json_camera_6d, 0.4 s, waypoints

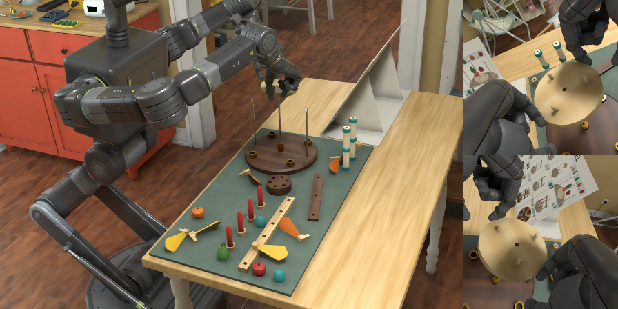R 126 -166 1619, -9 79 60, 83 -28 49, 13, tips 15 27 125, 15 67 126, 6 43 74, -10 40 66, -22 39 60. L 106 -231 1732, -6 92 39, -96 -16 23, 13, tips 15 -27 124, 15 -67 126, 6 -44 74, -10 -40 66, -21 -39 60. Base. Camera 955, -8 -85 -52
{"right": {"position": [0.126, -0.166, 1.619], "rotation": [-0.556, -0.540, 0.632, 0.827, -0.276, 0.490], "gripper": 0.013, "thumb": [0.015, 0.027, 0.125], "index": [0.015, 0.067, 0.126], "middle": [0.006, 0.043, 0.074], "ring": [-0.010, 0.040, 0.066], "little": [-0.022, 0.039, 0.060]}, "left": {"position": [0.106, -0.231, 1.732], "rotation": [-0.270, 0.358, -0.894, -0.961, -0.159, 0.227], "gripper": 0.013, "thumb": [0.015, -0.027, 0.124], "index": [0.015, -0.067, 0.126], "middle": [0.006, -0.044, 0.074], "ring": [-0.010, -0.040, 0.066], "little": [-0.021, -0.039, 0.060]}, "base": [0.000, 0.000, 0.000]}

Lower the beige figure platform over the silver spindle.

{"right": {"position": [0.123, -0.178, 1.616], "rotation": [-0.563, -0.540, 0.625, 0.821, -0.282, 0.496], "gripper": 0.014, "thumb": [0.015, 0.027, 0.124], "index": [0.015, 0.071, 0.127], "middle": [0.006, 0.043, 0.074], "ring": [-0.010, 0.040, 0.067], "little": [-0.021, 0.038, 0.060]}, "left": {"position": [0.105, -0.239, 1.725], "rotation": [-0.277, 0.352, -0.894, -0.959, -0.160, 0.234], "gripper": 0.016, "thumb": [0.015, -0.027, 0.124], "index": [0.016, -0.071, 0.127], "middle": [0.006, -0.044, 0.074], "ring": [-0.010, -0.040, 0.066], "little": [-0.021, -0.039, 0.059]}, "base": [0.000, 0.000, 0.000]}
